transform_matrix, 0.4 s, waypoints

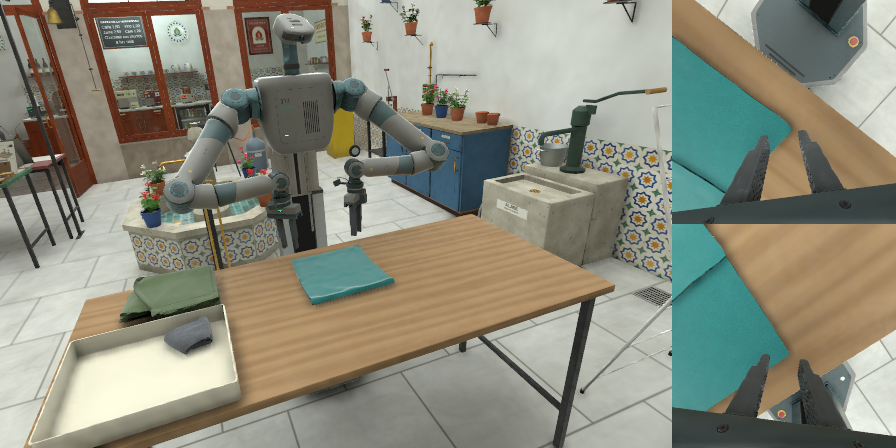R 314 -139 75, 5 5 -100, -68 -73 -7, 39. L 310 140 77, 4 -4 -100, -73 68 -6, 40. Base. Camera 1693 -371 728, -88 27 -39, 32 94 -7
right matrix: 0.729 -0.682 0.049 0.314 -0.684 -0.728 0.048 -0.139 0.003 -0.069 -0.998 0.075; gripper: 0.039
left matrix: -0.683 -0.729 0.044 0.310 -0.731 0.681 -0.043 0.140 0.002 -0.062 -0.998 0.077; gripper: 0.040
base: 0.000 0.000 0.000

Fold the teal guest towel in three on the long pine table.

right matrix: 0.730 -0.682 0.047 0.314 -0.684 -0.728 0.047 -0.136 0.002 -0.066 -0.998 0.014
left matrix: -0.683 -0.729 0.044 0.307 -0.731 0.681 -0.043 0.145 0.002 -0.061 -0.998 0.016
